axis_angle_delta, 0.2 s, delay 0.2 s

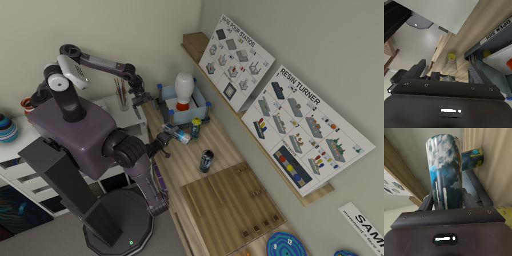R 470 -188 142, 98 -21 -4, -1 16 -99, 64. L 481 30 162, -18 -47 -86, 97 -23 -8, 110. Base. Camera -219 -591 1174, 58 25 -78, 50 -86 9

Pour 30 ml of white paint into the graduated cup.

right position: 0.0 0.0 -0.1; rotation: 1.00 -0.07 -0.02 1.3; gripper: 5.4
left position: 0.0 0.0 0.0
base: 0.0 0.0 0.0
